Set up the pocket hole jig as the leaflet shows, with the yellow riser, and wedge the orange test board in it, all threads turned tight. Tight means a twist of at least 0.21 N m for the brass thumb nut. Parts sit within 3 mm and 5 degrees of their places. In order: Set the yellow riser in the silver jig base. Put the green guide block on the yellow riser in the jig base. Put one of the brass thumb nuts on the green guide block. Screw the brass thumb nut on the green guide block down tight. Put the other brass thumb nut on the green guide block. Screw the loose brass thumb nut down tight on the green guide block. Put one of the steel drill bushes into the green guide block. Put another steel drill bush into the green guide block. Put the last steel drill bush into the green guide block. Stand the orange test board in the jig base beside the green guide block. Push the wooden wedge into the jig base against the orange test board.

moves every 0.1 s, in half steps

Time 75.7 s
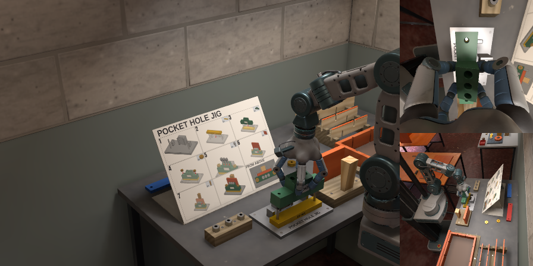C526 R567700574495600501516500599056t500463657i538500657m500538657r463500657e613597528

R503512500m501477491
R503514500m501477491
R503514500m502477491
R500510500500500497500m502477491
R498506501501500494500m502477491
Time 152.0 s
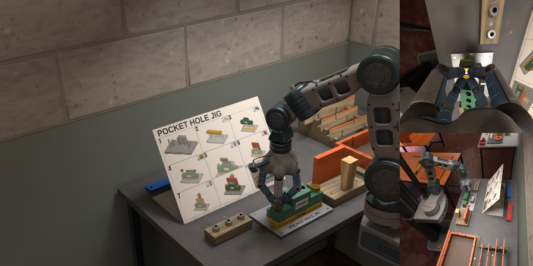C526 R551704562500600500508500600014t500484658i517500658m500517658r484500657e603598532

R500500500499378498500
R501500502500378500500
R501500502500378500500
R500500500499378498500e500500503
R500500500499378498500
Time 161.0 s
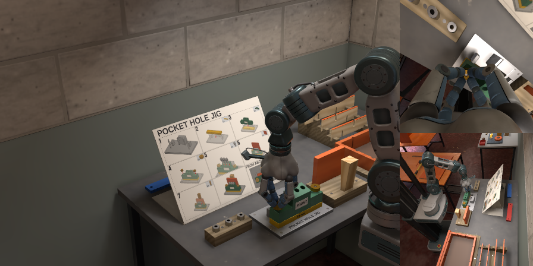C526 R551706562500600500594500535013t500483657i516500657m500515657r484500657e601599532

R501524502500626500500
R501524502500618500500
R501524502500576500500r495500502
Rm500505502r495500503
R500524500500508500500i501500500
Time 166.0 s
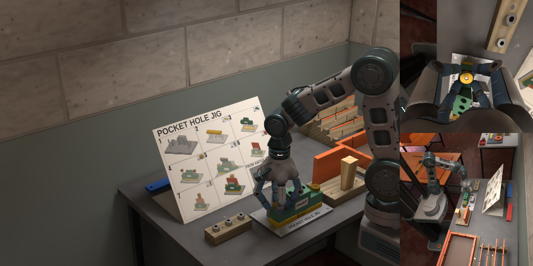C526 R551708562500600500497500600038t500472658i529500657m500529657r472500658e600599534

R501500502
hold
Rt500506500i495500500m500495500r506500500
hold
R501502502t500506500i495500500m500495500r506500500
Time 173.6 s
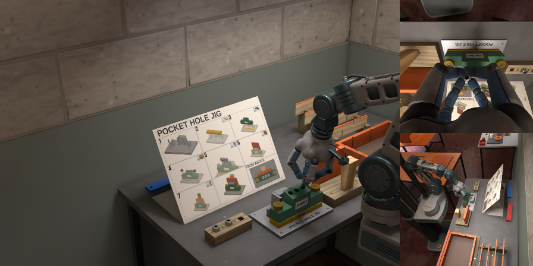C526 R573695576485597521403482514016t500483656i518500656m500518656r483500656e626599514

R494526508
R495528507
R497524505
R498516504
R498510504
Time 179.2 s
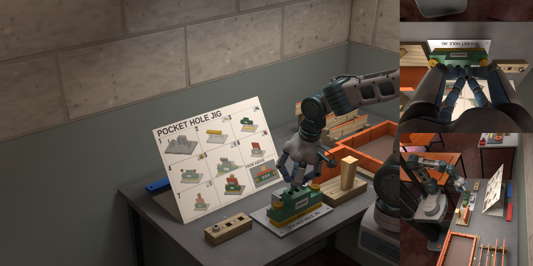C526 R563692568485597521403482514016t500483656i518500657m500518657r484500656e625597515

hold
R500504500
R498508501502500499500
R498512504
R497516505
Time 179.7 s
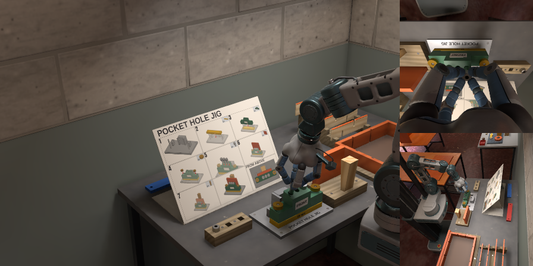C526 R563694569485597521403482514016t500483656i518500657m500518657r484500656e624597516

R497522505
R494528508
R494528508
R497524505
R498516504
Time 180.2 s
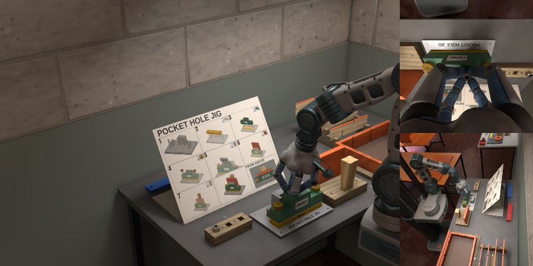C526 R562700570486597521403482514016t500483656i518500657m500518657r484500656e619597520

R498510504
hold
hold
Rt500508496i488500494m500486493r511500494
R500496500t500503499i496500498m500495498r504500498
R502480499t500499500i501500500m500501500r499500500
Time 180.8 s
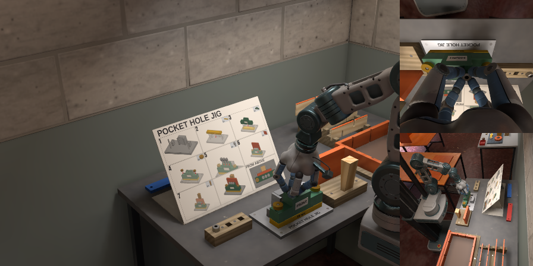C526 R562701570485597521403482514017t500483657i519500657m500518657r483500656e618597520

R503464495t500497500i503500500m500503500r497500500
R503452497t500495500i505500500m500505500r495500500
R502454499t500494500m500506500r493500500
R500472500
Ri502500500m500503500r496500500
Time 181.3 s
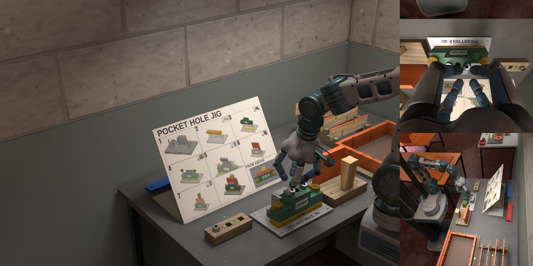C526 R562691569485597521403482514029t500476657i524500657m500524657r477500656e624597516

Rt500499501r498500501
hold
Rt500499501i501500501r499500501
Rt500490503i515500505m500510503r485500505
Rt500469506i549500505m500532507r451500505
Rt500451504i577500493m500554504r422500493
Rt500449498i580500479m500557497r420500479
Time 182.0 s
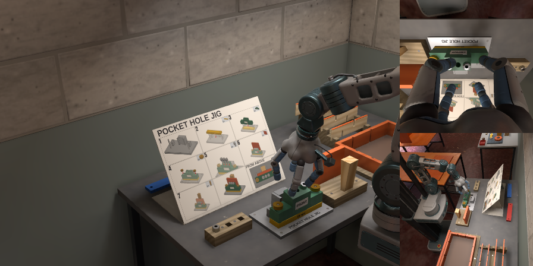C526 R562691569485597521403482514087t500446664i566500663m500552664r434500664e624597516

Rt500464495i556500477m500542494r444500476
Rt500478494i529500482m500522494
Rt500490497i513500490r487500490
hold
R497500500t500505500m500495500
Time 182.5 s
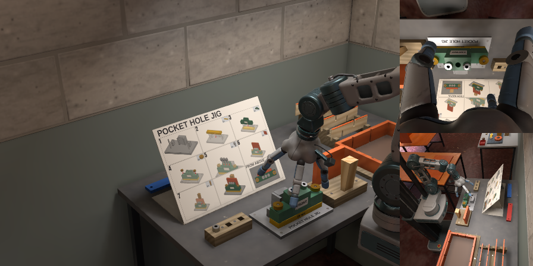C526 R562691569485597521403482514161t500407658i623500639m500593658r377500639e624597516

R483506496497506503500t500512500m500488500
R466512490494514502500t500511500
R446518482492520499500t500510499m500490499
R433522478489524499500t500511499m500490499
R428526476489526499500t500511500m500489500
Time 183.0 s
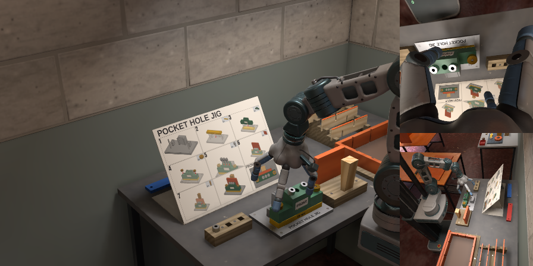C526 R554694566488598518405483526140t500421658i624500638m500580658r376500638e614597522

R427526477490528500500t500512500m500488500e430514522
R426524476490528500500t500513500m500488500
R427524474490528500500t500512500m500488500
R427526477489528499500t500512500m500488500
R427526477489528499500t500512500m500488500
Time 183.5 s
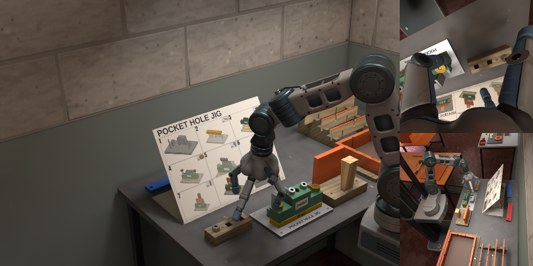C526 R532702559494599511416489554100t500442657i624500638m500561658r376500638e595602528

R428524476490526500500t500512500m500488500
R428524476492526499500t500512500m500488500
R428526476490528498500t500512500m500488500
R428528476490528498500t500512500m500488500
R433530478492526496500t500512500m500488500
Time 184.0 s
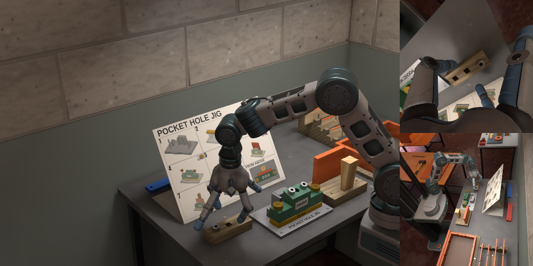C526 R513709552498600503433496574064t500461658i624500638m500544658r376500638e577611533

R441532481493522498500t500512500m500487500
R463536489496514501500t500505500m500487500
R487534497t500505500m500489500
R500520500498500501500t500504500m500494500
Rt500503499m500497499
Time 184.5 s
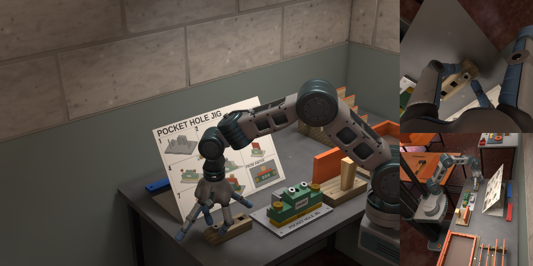C526 R505717549500600500441500581035t500473658i624500638m500527658r376500638e568619535

Rt500507498i498500501m500492497r504500503
Rt500501500i500500499m500499500r501500500
Rt500504501i501500499m500495501r499500499
R503500500t500499501m500501501r498500498
Rt500504498i499500501m500493497r500500501
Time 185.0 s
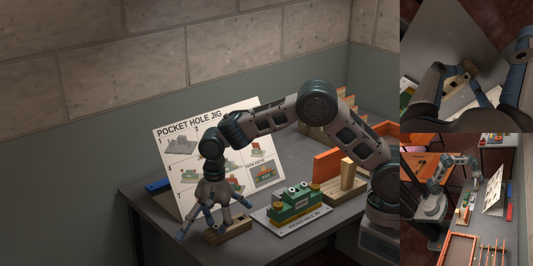C526 R505717550500600500441500581026t500477658i624500638m500522658r376500638e568619535

R502500499t500505500i500500501m500495500r499500500
Rt500504501m500496501
Rt500500501m500503501
Rt500502498i499500501m500495497r501500501
Rt500506496i496500504m500488493r505500504
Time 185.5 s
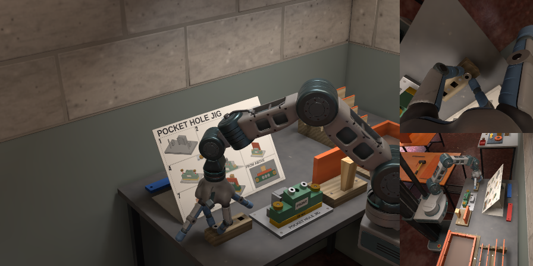C526 R505717549500600500441500581021t500480657i624500638m500520657r376500638e568618535

R501498502t500512494i493500506m500481491r507500506
R501482502i493500506r507500506
R501466502i493500506r507500505
R503458500501500502500t500507497i493500505m500490495r507500505
R510458502t500504499i493500505m500494498r507500505
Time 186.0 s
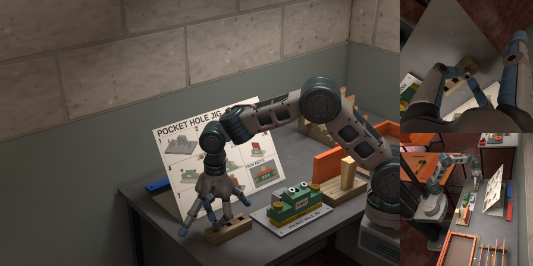C526 R506711550499600500441500581016t500482656i615500646m500517656r386500646e570616535

R529460513504500502500i494500504m500493497r507500505e537476488
R553462526505500503500t500506497i493500504m500491496r507500505e555466486
R583460538508500506500t500508496i494500504m500488494r507500504
R600456550512500508500t500509496i494500504m500486493r506500504
R610454552514500507500t500509496i494500503m500484492r505500503
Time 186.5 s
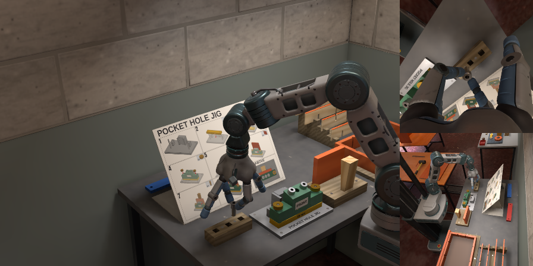C526 R522701558494600506441492581016t500482656i605500652m500518657r395500653e587606531

R612454551514500507500t500510495i498500501m500483491r504500502
R612456551514500507500r501500500
R613458552512500505500i498500501r501500500
R615464545511500507500r502500501
R613474537509502505500r504500502
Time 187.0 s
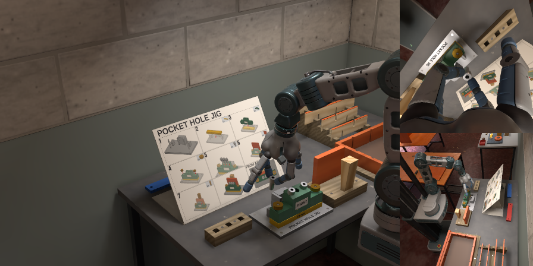C526 R548690570487598516442479579016t500483656i602500654m500517657r399500654e615597522

R598494515508502504500
R577512496
R546520490
R521520493502500499500
R506514498t500508497i498500501m500486493
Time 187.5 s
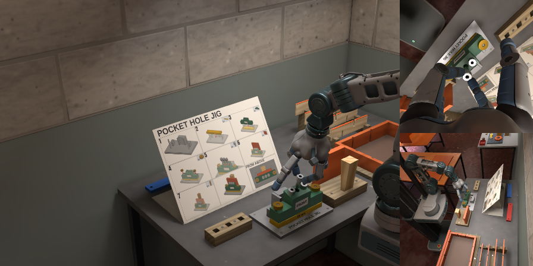C526 R569691572484596521443473578016t500483656i600500655m500517657r402500656e626598513

Rt500504498m500491496r501500500
Rt500503499i499500500m500493497r500500499
Rr499500499
Rr498500499
R500502503499500498500r498500499
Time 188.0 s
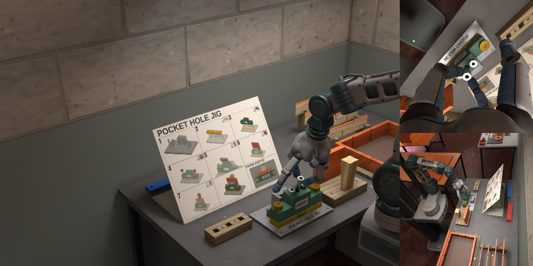C526 R569692571484596521443474578017t500481657i599500655m500518657r402500655e626598513

R498506504499502498500
R498510504
R498514504
R497522505
R494528508
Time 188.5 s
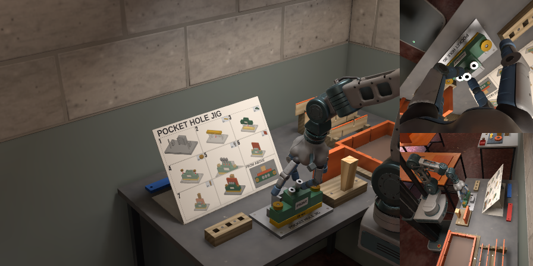C526 R568696573485597521444474579017t500481657i599500655m500518657r401500654e623597515

R494528508
R497524505
R498516504
R500510503
hold
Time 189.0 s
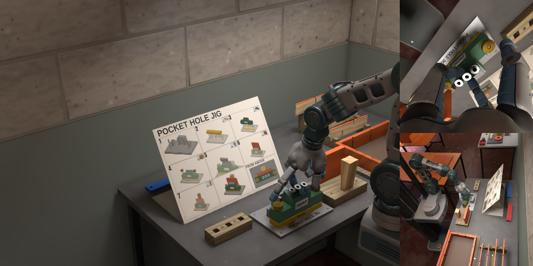C526 R567701574485597521444474579017t500481657i599500655m500517657r401500654e619597519

R498502501t500505498
R498502501t500507497m500490495r501500501
Rt500508496i499500500m500489494
Rt500506497m500491495
Rt500502499m500497499
R500496500t500498500i501500500m500501500r499500499
R502480496t500496500m500504500
R503462495t500495500m500505500
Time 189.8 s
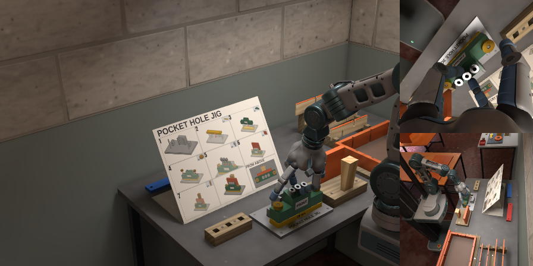C526 R567700574485597521444474579020t500479657i599500655m500519657r401500655e620597518

R505454496t500495500i512500493m500506500r488500493
R502456499i517500490m500505501r482500489
R500472500i517500489
Rt500500501i514500490r489500492
Ri510500492r492500494
